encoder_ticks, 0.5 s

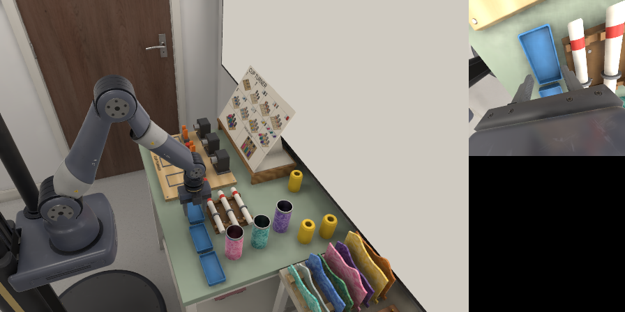R joints 1 39 101 0 40 -89, 458 -9 42, 0 0 -100, 100 -4 0, 59. Torso joints 538. Base. Camera 260 -776 977, 31 70 -65, 93 -37 5
2065,2494,3199,2053,2500,1030,59,538,0,0,2048

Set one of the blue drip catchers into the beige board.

2065,2503,3199,2053,2491,1030,74,538,0,0,2048
